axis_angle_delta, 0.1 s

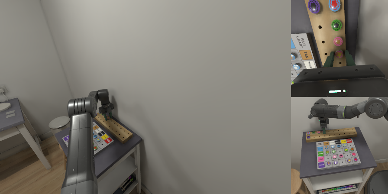R 651 -449 42, -1 0 -100, 1 -100 0, 35. Camera -107 -70 685, 58 -65 -49, -75 -67 0

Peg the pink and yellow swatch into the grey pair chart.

position: 0.0 0.0 0.0; rotation: -0.76 -0.65 0.00 0.4; gripper: 0.0
